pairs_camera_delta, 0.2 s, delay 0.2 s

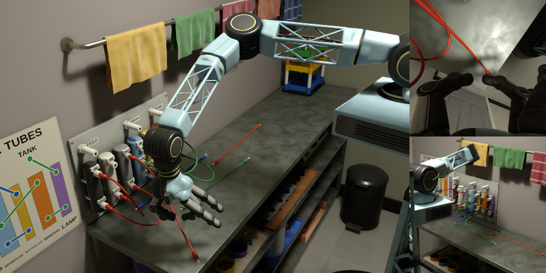R -79 250 1132, 11 83 54, 99 -2 -17, 16, tips 0 -21 158, 30 124 157, 0 19 160, -30 123 158. Base. Camera 867, -4 -88 -46

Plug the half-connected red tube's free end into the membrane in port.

position x=+43 y=+69 z=-20 rotation rx=+3.8 ry=-29.9 rz=-14.1 thumb thumb_x=+0 thumb_y=+0 thumb_z=+0 index index_x=+0 index_y=+0 index_z=+0 middle middle_x=+0 middle_y=+1 middle_z=+0 ring ring_x=+0 ring_y=+2 ring_z=-1 | base forward=+0 left=+0 turn_left=+0.0
